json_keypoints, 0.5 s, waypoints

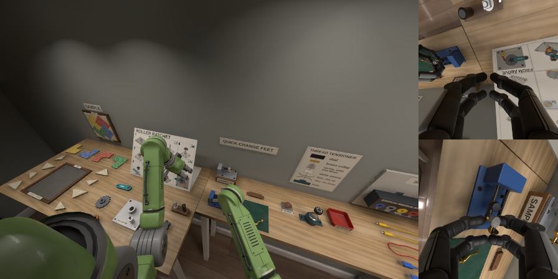R 522 71 33, 47 10 -88, 82 34 47, 6, tips 18 -12 131, 18 11 131, -18 7 130, -18 -9 130. L 521 293 163, 38 -21 -90, 28 95 -11, 4, tips 18 10 147, 18 -10 146, -18 -10 146, -18 10 146. Base. Camera 116 29 712, 77 26 -59, 32 -95 0
{"right": {"points": [465.4, 59.2, 138.5, 510.8, 66.2, 26.9, 532.3, 75.1, 39.3], "thumb": [18.5, -11.8, 131.0], "index": [18.4, 10.6, 130.8], "middle": [-18.4, 7.2, 130.1], "ring": [-18.4, -8.6, 130.0]}, "left": {"points": [474.9, 318.6, 270.6, 524.4, 304.6, 161.5, 517.4, 281.3, 164.0], "thumb": [18.2, 10.3, 146.7], "index": [18.4, -10.2, 146.4], "middle": [-18.4, -10.0, 146.3], "ring": [-18.4, 9.8, 146.4]}, "base": [0.0, 0.0, 0.000]}

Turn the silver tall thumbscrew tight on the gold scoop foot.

{"right": {"points": [465.3, 60.8, 138.6, 506.3, 66.0, 24.4, 536.9, 78.6, 42.1], "thumb": [18.5, -16.8, 131.0], "index": [18.4, 16.5, 130.8], "middle": [-18.4, 15.2, 130.1], "ring": [-18.4, -14.6, 130.0]}, "left": {"points": [475.0, 319.4, 270.4, 524.4, 305.3, 161.3, 517.5, 282.2, 163.8], "thumb": [18.2, 9.7, 146.9], "index": [18.4, -9.9, 146.8], "middle": [-18.4, -9.4, 146.1], "ring": [-18.4, 9.9, 146.4]}}
